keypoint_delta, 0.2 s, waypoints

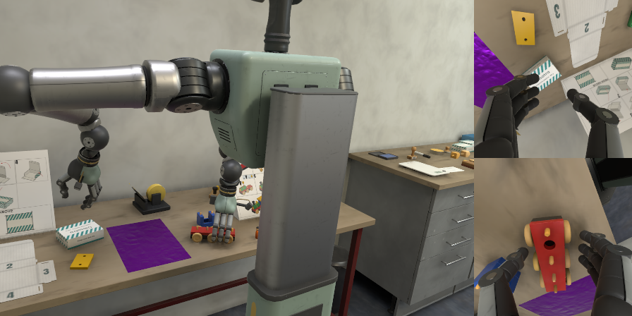R -13 632 1214, -9 100 -3, -1 -3 -100, 83, tips 0 -51 145, 23 50 147, 0 50 147, -23 51 147. L -470 472 1068, -36 90 23, -93 -34 -15, 45, tips 0 32 144, 23 -31 146, 0 -30 146, -23 -30 146. Base. Camera 669, 2 28 96, 100 -7 0

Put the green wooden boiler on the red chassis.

R500490500499500504501500496t500499500i500499500m500500500r500499500 L500500500495499499504502501t500501500i500501500m500500500r500500500 B500501500
